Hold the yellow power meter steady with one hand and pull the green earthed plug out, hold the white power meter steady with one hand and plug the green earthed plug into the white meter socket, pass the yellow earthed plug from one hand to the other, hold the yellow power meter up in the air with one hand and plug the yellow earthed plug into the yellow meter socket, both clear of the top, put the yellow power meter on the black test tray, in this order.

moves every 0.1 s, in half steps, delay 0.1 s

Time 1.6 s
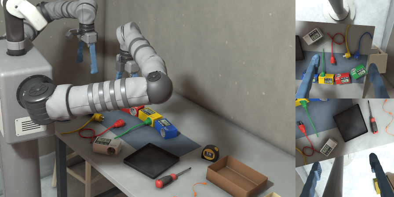C526 R492692633500600500557500418124e516641554 L445691699500600500442500582124e390649757

hold
R502504504 L503504502500498500500
R502508511 L509508504497494501500
R510524533501498498500 L529524514492480502500
R518542560501498498460 L553544525484464502460
R526562587502496497460 L577566536477448502460
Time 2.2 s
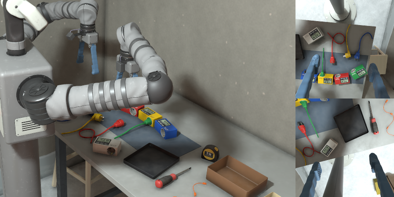C526 R492693635500600500557500418124e517641556 L447692699500600498439501580124e390650757

R531576605502496497460 L593582545473436504474
R533584613503496495460 L601588547472430503500
R535588617505496496472 L607590549470426502500
R536588620506496494500 L608592550470426502500
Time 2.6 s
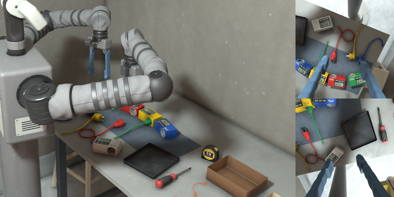C526 R497704650501600501559500419049e518646569 L461703705500599484417508555082e392660757

R538588621506494494500 L608592550470426502500
R538588621e483556599 L607592552470426502500
R538588621506496494500e477560600 L609592553470426502500
R538588621506496494500 L610590551470424502500
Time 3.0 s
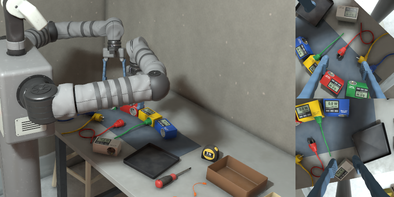C526 R504721672503600502561500421040e515656590 L480720714508594467401512510082e396676756

R537588622506494494500 L610590551470424502500
R535588621506494494500 L610590551470424502500e533582469
R535588621506496494500 L612590552471426500500e536582464
R534582611504496493500 L602584548473430501500
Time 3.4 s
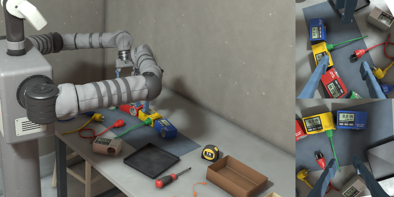C526 R509733689505600504563500423040e510663603 L496733722520589458404508472082e400685752

R531572597504496493500 L591574543477438502500
R522552572 L567554532483454501500
R513532545 L543532519491472499500
R507514522 L521514509497486498500
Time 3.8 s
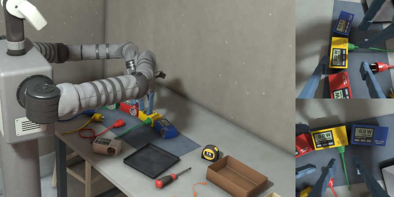C526 R514745706507600505565500424040e499671620 L511746729533583455420499440082e407695746

L509504504
hold
hold
hold
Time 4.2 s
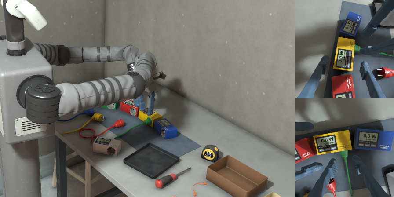C526 R515747708508599506565500424040e497672622 L514748730536582456423499436082e408697745

R502506501 L501504498
R502516501 L504514498
R502538501 L507536493
R502558501 L509558489
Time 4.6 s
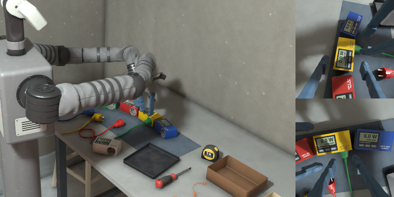C526 R515749708508599507565500424040e497673622 L514750730536582456424499436082e408698745

R503574502 L512572486
R503574502 L514574486
R503560502 L512560489
R501540503 L508540491
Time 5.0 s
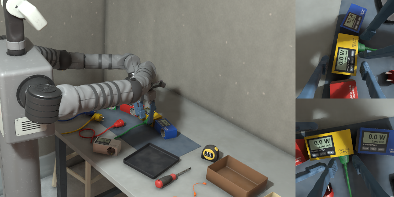C526 R516760709508599506565500424040e495679624 L516760728536582456423499436082e410702742

L505520496
L501510498
hold
R500502500500500500460 L500500500500498500460
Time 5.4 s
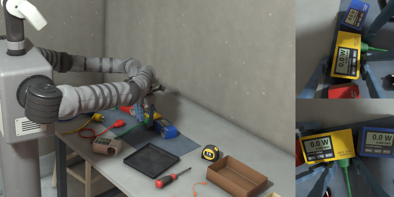C526 R516763709508599507565500424040e493682625 L517764727536582456424499436082e411704740

L500500500500498500460
L500500500500500500460
R500500500 L500500500500500500460
L500500500500500500490
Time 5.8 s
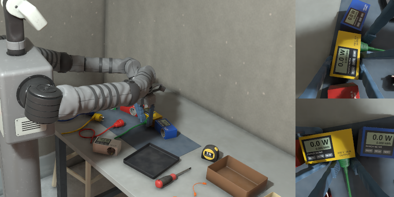C526 R516764709508599507565500424026e493682625 L517764727536582456424499435059e411704740

L500500500500500500490
L500500500500500500490
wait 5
R497500498 L502498504500498500500
R494502494 L503498509501496498500
R503502488500496500500 L499500516501498498500
R509502482498494499500 L496500521503498499500
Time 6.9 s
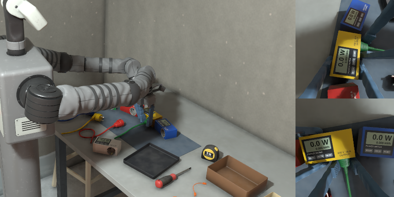C526 R516764709509599507565500424025e493682624 L517764727536582456424499435058e411704740

R491502496499500502500 L504496508501494498500
R476500508499508504500 L512494496499492497500
R489502498499506502500 L503496509501496498500
R504502486497498501500 L497500522503500499500
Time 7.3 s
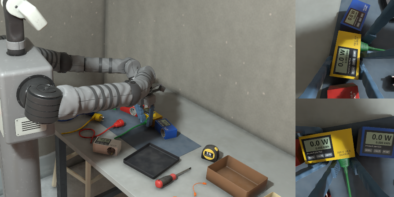C526 R515764709508599507565500424025e494682624 L517764727537582456424499435058e411704740

R492502494499496502500e504508493 L506496509501496498500
R477500506499504504500 L514494497499490497500
R491502496499502502500 L504496508501494498500
R505502484497496501500 L497500519503498499500
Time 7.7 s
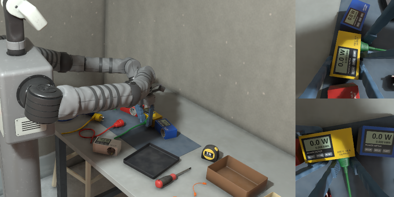C526 R515764709508599507564500424025e494682623 L517764727537582456424499435058e411704740

R493502496499496502500 L506496509501496498500
R478500507501504506500 L514494497499492497500
R489502498499504502500 L505496511501494498500
R505502484497496501500 L496500521503498499500
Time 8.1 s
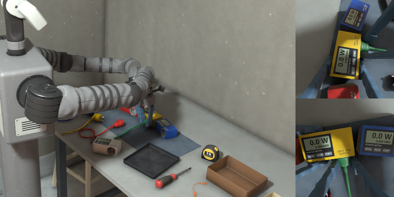C526 R515764708508599507565500424025e494682623 L517764727537582456424499435058e411704740

R492502494499496502500 L506496509501494498500
R478500507501504503500 L514494497499490497500
R489502498499504502500 L506496509501494498500
R505502484497496501500 L498500521503498499500
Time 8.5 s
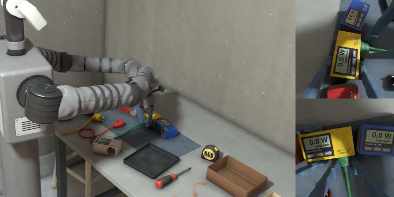C526 R515764708508599507565500424025e494682623 L517764727537582456424499435058e411704741

R493502496499496502500 L506496509501496498500e499506497
R478500507501504503500 L514494497499492497500
R489502498499504502500 L504496508501494498500
R505502484497496501500 L497500519503498499500
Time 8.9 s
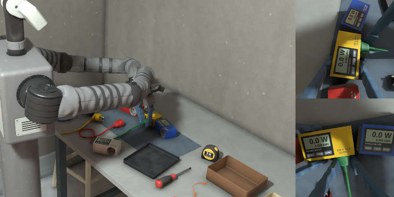C526 R514764708508599507564500424024e495682623 L517764727537582456424499435058e411704740

R493502493499496502500 L504496508501496498500
R477500506501502503500 L514494497499492497500
R489502498499504502500 L504496508501496498500
R505502484497496501500 L497500519503498499500
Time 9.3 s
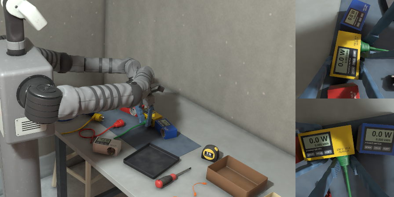C526 R514764708508599507565500424024e495682622 L517764727537582456424499435059e411704740

R494502494499498502500 L506496509501494498500
R478500507501504503500 L514494497499490497500
R489502498499504502500e499508497 L504496508501496498500
R505502484497496501500 L497500519503500499500
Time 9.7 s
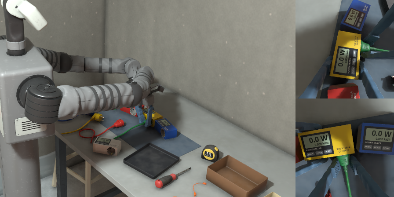C526 R514764708509599507565500424024e495682622 L517764727537582456424499435058e411704740

R494502494499496502500 L504496508501496498500
R478500507499504504500 L515494496498490499500
R489500498499502502500 L504496508501496498500
R505502484497496501500 L497500519503500499500
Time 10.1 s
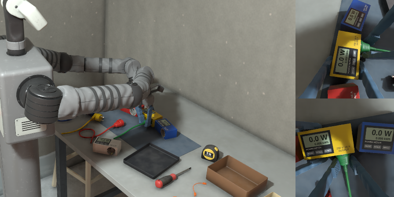C526 R514764707508599507565500424023e495682622 L517764727537582456424499435058e411704740

R494502494499496502500 L504496508501496498500
R477500509502504504500 L513492494499490497500
R478500507501506503500 L510494499499492497500
R488500497499500502500 L506496506501496498500
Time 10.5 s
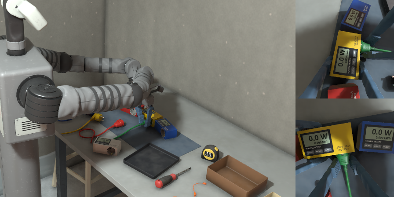C526 R513764707508599507565500424023e496682622 L517764727537582456425499434058e411704740

R491502492 L506496509
R491502492
hold
hold
